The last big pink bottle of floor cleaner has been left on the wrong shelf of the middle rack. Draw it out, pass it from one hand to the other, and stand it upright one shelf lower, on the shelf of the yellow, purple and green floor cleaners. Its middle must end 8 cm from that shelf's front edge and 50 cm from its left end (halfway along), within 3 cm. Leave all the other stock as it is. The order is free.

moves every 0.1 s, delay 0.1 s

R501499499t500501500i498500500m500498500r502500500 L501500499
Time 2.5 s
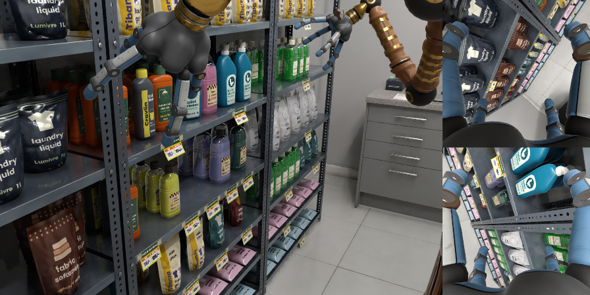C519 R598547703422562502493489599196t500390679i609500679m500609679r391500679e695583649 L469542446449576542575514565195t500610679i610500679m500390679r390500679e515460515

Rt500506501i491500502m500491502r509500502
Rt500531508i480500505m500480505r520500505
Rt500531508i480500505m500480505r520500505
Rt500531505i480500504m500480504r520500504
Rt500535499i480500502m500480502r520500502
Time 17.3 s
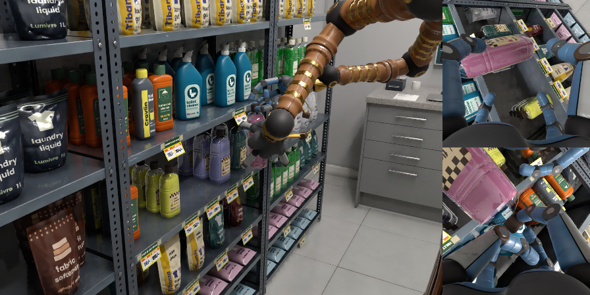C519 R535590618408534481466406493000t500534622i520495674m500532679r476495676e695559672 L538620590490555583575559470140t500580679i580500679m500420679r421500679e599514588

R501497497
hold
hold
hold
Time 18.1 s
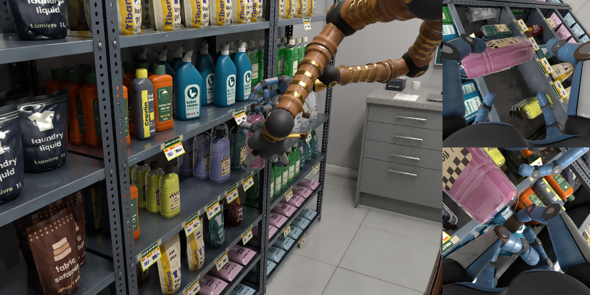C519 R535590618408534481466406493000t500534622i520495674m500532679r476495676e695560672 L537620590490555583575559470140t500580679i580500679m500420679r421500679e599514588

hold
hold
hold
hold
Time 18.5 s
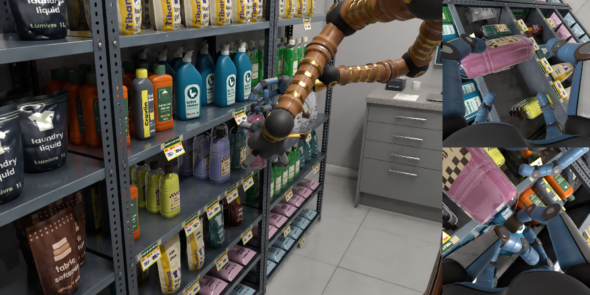C519 R535590618408534481466406493000t500534622i520495674m500532679r476495676e695560672 L537620590490555583575559470140t500580679i580500679m500420679r421500679e599514588

hold
L500499507t500497500i498500500m500502500r502500500
L500500517t500495500i495500500m500505500r505500500e515500502
L499499525i495500500m500505500r505500500e528509501
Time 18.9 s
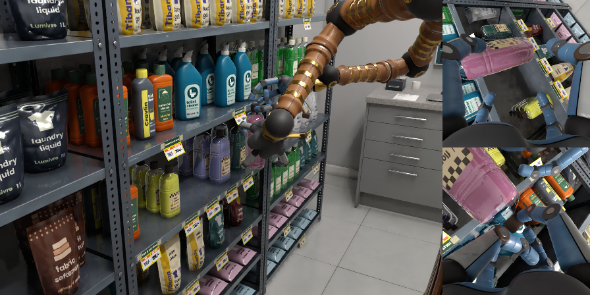C519 R535590618408534481466406493000t500534622i520495674m500532679r476495676e695560672 L537620592490555583575559470139t500579679i579500679m500421679r421500679e600513588

L499499528t500497499i495500500m500505500r505500500e535515500
L499499528t500496500i495500500m500505500r505500500e532514499
R501497498 L499499525501500501500t500496500i495500500m500505500r505500500e525512498
L498498523t500496500i495500500m500505500r505500500e515504499
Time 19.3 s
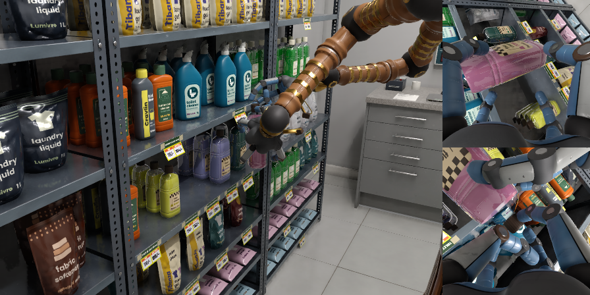C519 R535590618408534481466406493000t500534622i520495674m500532679r476495676e695560672 L537620604491555583575559470127t500574679i573500679m500427679r427500679e613518588

L498499521t500495500i495500500m500505500r505500500e508499500
L498499517t500495500i495500500m500505500r505500500e510504499
L499499513t500495500i495500500m500505500r505500500e515511497
L501499507t500495500i495500500m500505500r505500500e512508498
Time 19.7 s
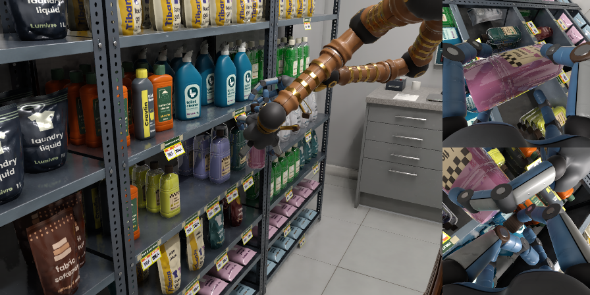C519 R534590618408534481466406493000t500534622i520495674m500532679r476495676e695560672 L535620615491554584575559470114t500567679i567500679m500433679r433500679e620521587

Lt500495500i495500500m500505500r505500500
Lt500495500i495500500m500505500r505500500
L500499497500500500500t500495500i495500500m500505500r505500500
Lt500495500i495500500m500505500r505500500
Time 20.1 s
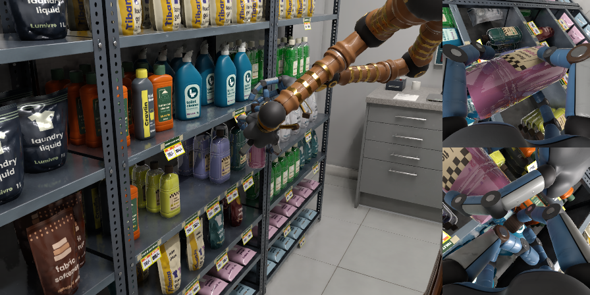C519 R535590618408534481466406493000t500534622i520495674m500532679r476495676e695560672 L535620616490554584574560470103t500561679i562500679m500438679r438500679e622522587

L500499498t500501500i495500500m500505500r505500500
Li495500500m500505500r505500500
Li495500500m500505500r505500500
Li495500500m500505500r505500500
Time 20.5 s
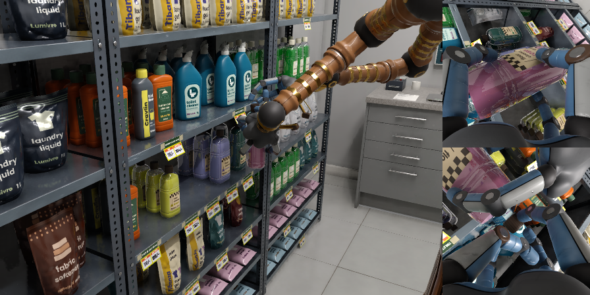C519 R535590618408534481466406493000t500534622i520495674m500532679r476495676e695560672 L535620616490554583574560470096t500560679i555500679m500445679r445500679e622522587

Li500499500m500499500r505500500
Lt500496499i495500499m500505499r505500499
Lt500489498i484500496m500515496r514500496
Lt500482496i474500492m500526492r524500492
Lt500481495i472499490m501527491r527501490
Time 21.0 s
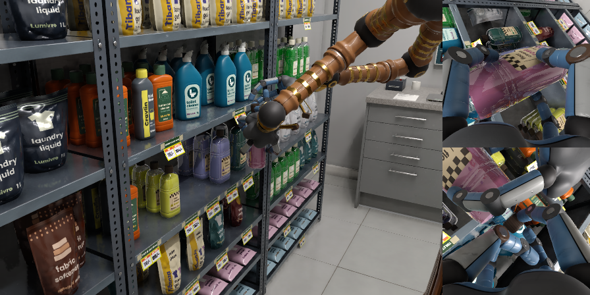C519 R535590618408534481466406493000t500534622i520495674m500532679r476495676e695560672 L535620616490554583574560470090t500558678i552501679m498448678r449499678e622522587

Li475497491m503525491r525503491
Lm505524492r524505492
Li476495492
Lr524506492
hold
Li476494492m506524492r524507492
hold
Li476493492r524508492
hold
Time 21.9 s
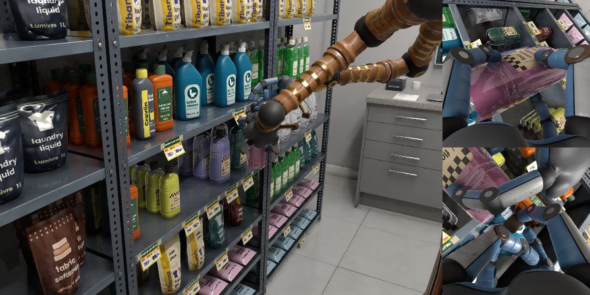C519 R535590618408534481466406493000t500534622i521495674m500532679r476495676e695560672 L535620616490555583575559470086t500556678i550502678m497450678r451497678e622522587

hold
Ri507500499r494501499 L501498497i476492492m507524492r524509492
Ri508500499r492500499
Ri508500499 Li476491492m508523492r524510491
R501502498i508501499r492499499
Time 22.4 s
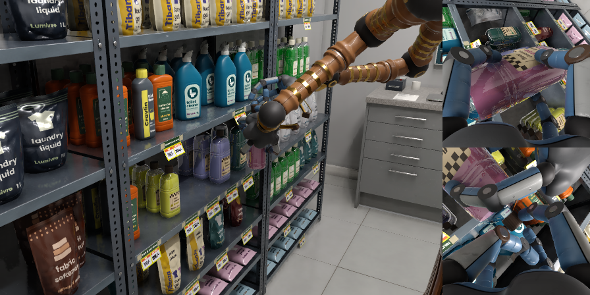C519 R535589618408534481467406493000t500534622i526495673m500532679r471495675e695559672 L535621616490555583575559469086t500557678i550503678m496451678r450499678e622522587

Ri508502499r490502500 Li477489492m510522492r526508490
Ri513503503r487503503
Ri516503505r487504504
Ri511503505 Lm511522492r526509490
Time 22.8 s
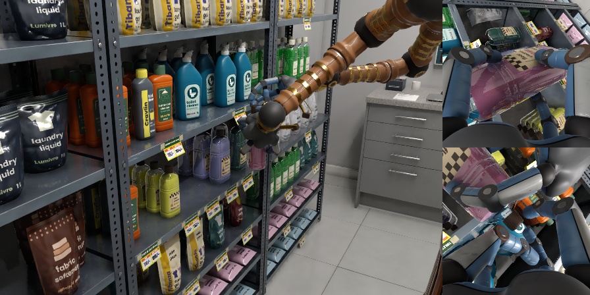C519 R535590618408534481467406493000t500534622i536497673m500532679r461497675e695560672 L535621616490555583574559470086t500557678i550503678m496451678r450499678e622522587

Ri506502503 L501497498
Rr499501501
Ri502501501 Li477488492m512522492r526510490
hold
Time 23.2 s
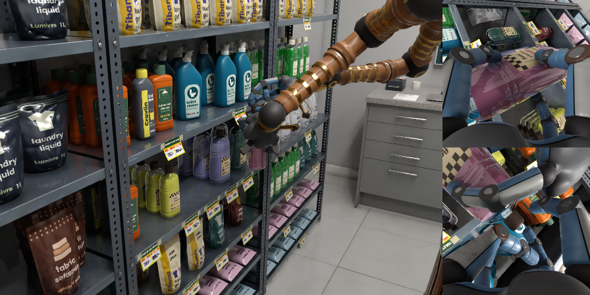C519 R535590618408534481466406493000t500534622i546499678m500532679r453499678e695560672 L535621616490554583574560470086t500557678i550503678m496451678r450499678e622522587

R502498498t500488521i484501501m500499500r516500500 Li477487491m513522492r525511490
R508496500t500451549i487500501m500505500r510500500
R517493502t500430550i497500500m500511500r501500500
R527490505t500442530i511500500m500516500r489500500 Li477486492m514521492r525511491
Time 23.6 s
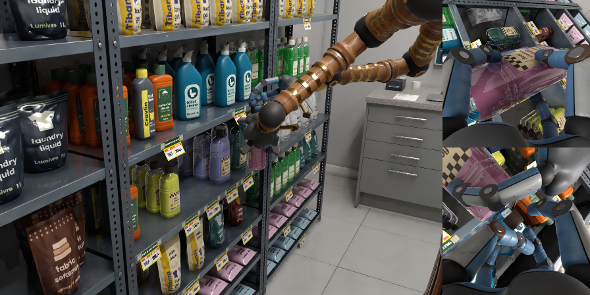C519 R537589619408534481466406493011t500504660i535500679m500534679r463500679e699558672 L535621616490554583574559470086t500557678i550503678m496451678r450499678e622522587

R534489509t500452512i518500500m500518500r484500500 L501499498
R539487513t500471503i520500500m500518500r483500500 L498511496
R543488516t500477501i520500500m500518500r482500500 L496526494500498500500m516521492r525512491
R540490519t500482500i519500500m500518500r482500500 L494540492500493500500e503534489
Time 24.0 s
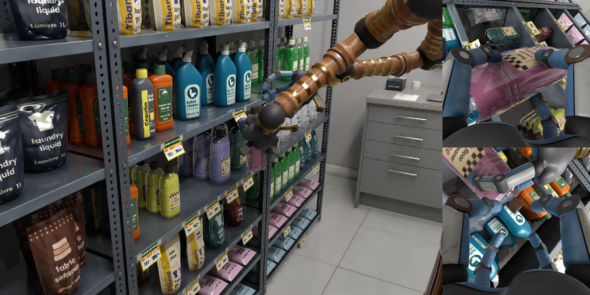C519 R550585623408534482466406493087t500447679i552500679m500553679r447500679e711551673 L535623616490555583574560470086t500557678i550502678m496451678r450500678e621524587

R535492519t500483500i518500500m500518500r482500500 L492547493500488500500e515542484
R524494513t500483500i518500500m500518500r482500500 L489549495499484500500e522544480
R514496507t500483500i518500500m500518500r482500500 L485546498499481500500t499483495i477485491m517521491e525542478
R505498502t500483500i518500500m500518500r482500500 L475538505499480500500e514532482
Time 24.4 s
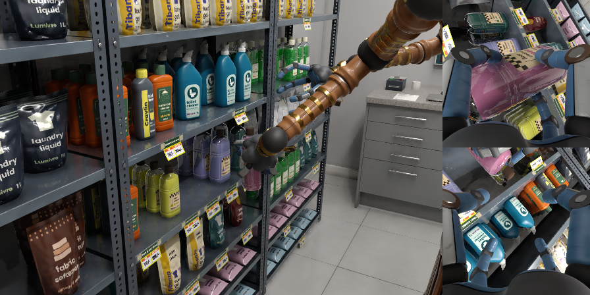C519 R565582632408534481466406493138t500421679i578500680m500578679r422500679e728536673 L529647614475556579579559484086t500557678i550503678m496451678r450500678e628546577

Rt500482499i518500499m500518499r482500499 L465527512499480500500e502522488
Rt500487500i518500499m500518499r482500499 L459513520499481499500i476497491m504522492r525500491e489505499
Rt500484499i518500499m500518499r482500499 L457503523499482499500e477491508
Rt500489500m500512500 L457496524499487500500e469488509
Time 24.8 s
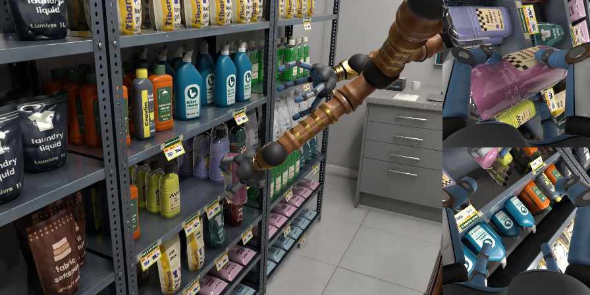C519 R566582632408534481466406493182t500400679i601500679m500601679r399500679e728535673 L512658621455557568582558506084t500556678i549505678m495453677r450498678e623550576

R502499498 L460497522499492500500i480491493m507519493r524505491e465493505
Rt500498500 L464497519500496500500e464497501
L469497516t500485496i481489493r524507491e466499498
L474497513e470500497
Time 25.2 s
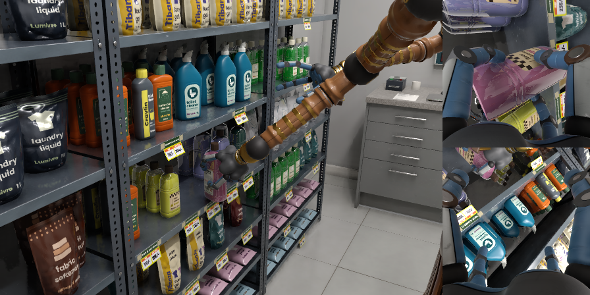C519 R566582632408534481466406493196t500390679i610500678m500610679r390500678e729535673 L495660631448558562581557514081t500555678i546507677m493455677r451496678e608549576

L478497511i481487493m509518493r524509491e473500497
L481497510e476501496
L484497509e478501495
L487497507i481486493r524510491e481501496
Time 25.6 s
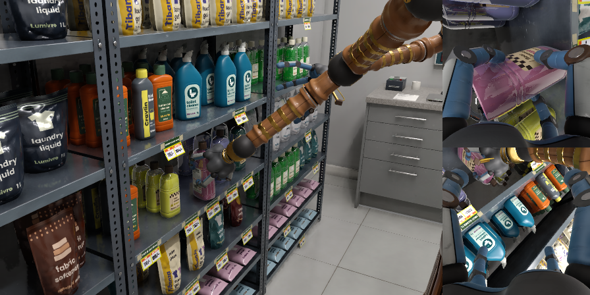C519 R566582632408534481466406493196t500390678i610500679m500610679r390500678e729535673 L486660636448558562581557514081t500555678i546507677m493455677r451496678e599550575

L489497504e484501496
L494496501i481485493m510519494r524512491e490500498
L499496499e495499499
Li481484493m511518494
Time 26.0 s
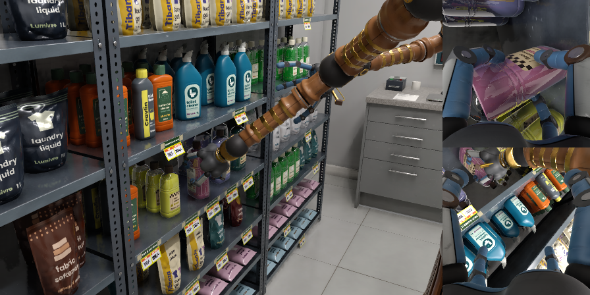C519 R566582632408534481466406493196t500390678i610500679m500610679r390500678e729535673 L481661639448558562581557514081t500555678i546507677m493455677r451497678e593550573

hold
Li481483493m512518493r524513491
L501498498
L501501498i481482493r524514491
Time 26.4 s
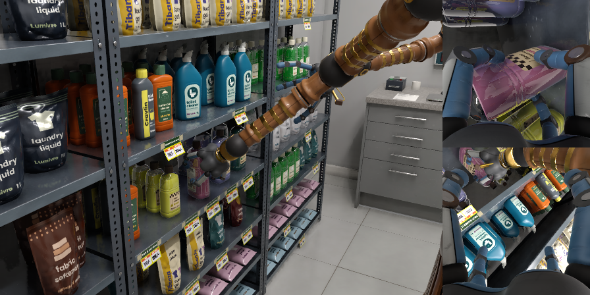C519 R566582632408534481466406493196t500390678i610500679m500610679r390500678e729535673 L481661639448558563581557514081t500555678i546506677m493455677r451497678e593551573

L501502498
L501503498i480481492m513519493r524516491
L500505498
L500507498
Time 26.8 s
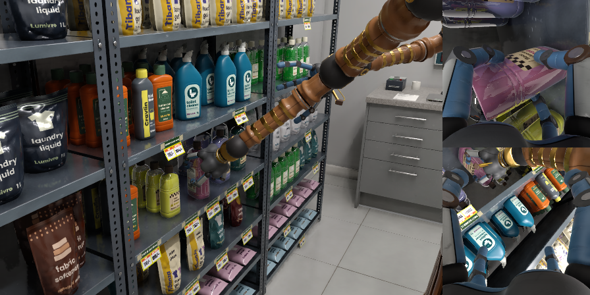C519 R567582632408534481466406493196t500390678i610500679m500610679r390500678e729535673 L481662639448558563580558514081t500554678i547506677m494454677r451496677e593552572

L499499498
hold
hold
L501499498
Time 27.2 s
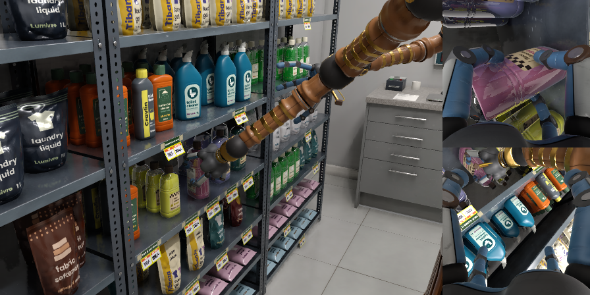C519 R566582632408534481466406493196t500390678i610500679m500610679r390500678e729535673 L481662639448558563580558514081t500554678i547506677m495454677r452496678e593552572

hold
hold
L501499497t500492498i488495496m504511497r514509496
Lt500499500i499499500m501501500r501501500
L501499496t500501500i501500500m500499500r499500500
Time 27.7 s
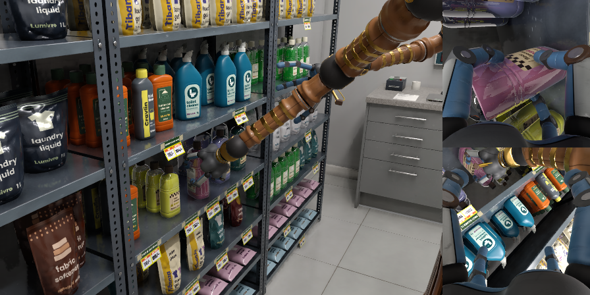C519 R566582632408534481466406493196t500390678i610500679m500610679r390500678e729535673 L481662639448558563580558514081t500554678i547506677m495454677r451496678e594552572

Lt500501500i501498500m500498500r498501500
L501499496t500502500i502498500m500498500r498501500
Lt500502500i502498500m500498500r498502500
L502499496t500509500i512496500m502488501r488503500
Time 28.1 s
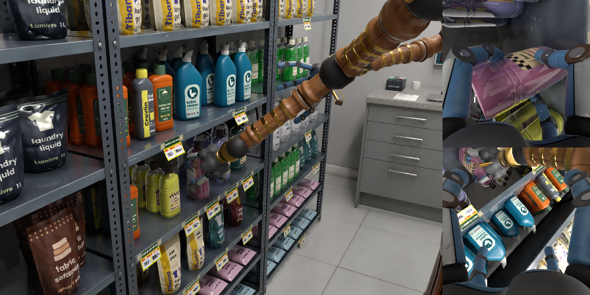C519 R566582632408534481466406493196t500390678i610500679m500610679r390500678e729535673 L481662638448558563581558514086t500557678i551508678m494451677r449495678e594552573

L504498494t500516500i521495500m504482501r483503500
L508498490t500519500i526493500m504478501r480503500
L513498485t500517501i520496501m503479501r481502501
L517498480t500516501i516498501m502480501r482502501e519499503
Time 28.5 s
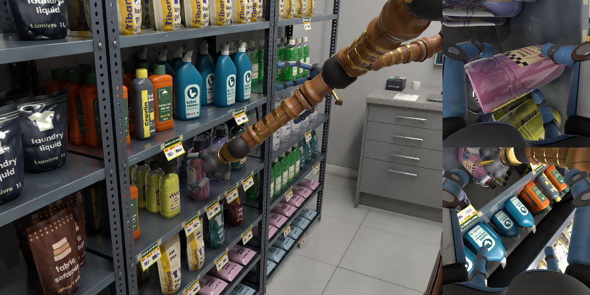C519 R566582632408534481466406493196t500390678i610500679m500610679r390500678e729535673 L484661635448558563581557514125t500576678i573501678m498431679r430499678e599552574

L520497476t500511500i511500500m501485500r486501500e522500503
L524496471t500505500e527499503
L527495467t500500499e530500503
L529493464t500499500r498500500e532500502
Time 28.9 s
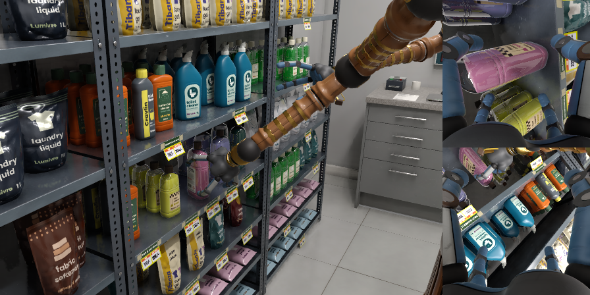C519 R566582632408534481466406493196t500390678i610500679m500610679r390500678e729535673 L492660626448558563581557514154t500588679i586500679m499414679r415500679e607551575

L531493462e532500500
L529493464e529499499
L525493468e526500498
L521493473e522500498
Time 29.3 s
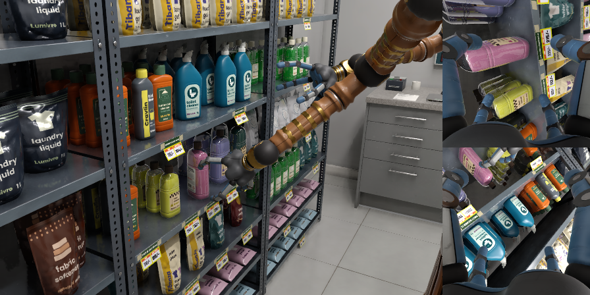C519 R566582632408534481466406493196t500390678i610500679m500610679r390500678e729535673 L507657609448558563581557514154t500587679i587500679m499413679r413500679e625551575

L518494477e517499499
L515495482e513498499
L511496486e510499499
L506497492e505499500
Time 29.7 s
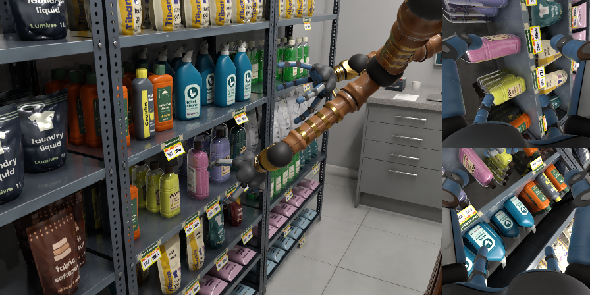C519 R566582632408534481466406493196t500390678i610500679m500610679r390500678e729535673 L514654600448558563581557514154t500587679i587500679m499413679r413500679e631550575

hold
hold
hold
L500499498
hold
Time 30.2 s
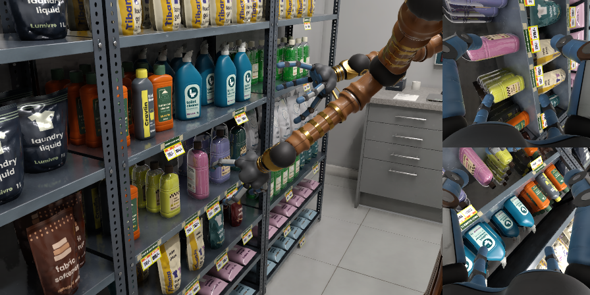C519 R566582632408534481466406493196t500390678i610500679m500610679r390500678e729535673 L515654599448558563581557514154t500587679i587500679m499413679r413500679e632550575

hold
hold
hold
hold
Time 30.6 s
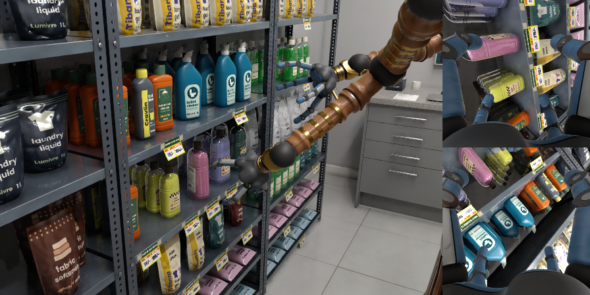C519 R566582632408534481466406493196t500390678i610500679m500610679r390500678e729535673 L515654599448558563581557514154t500587679i587500679m499413679r413500679e632550575

hold
hold
hold
hold
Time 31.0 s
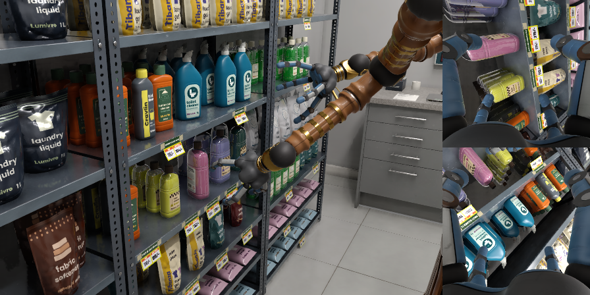C519 R566582632408534481466406493196t500390678i610500679m500610679r390500678e729535673 L515654599448558563581557514154t500587679i587500679m499413679r413500679e632550575

done
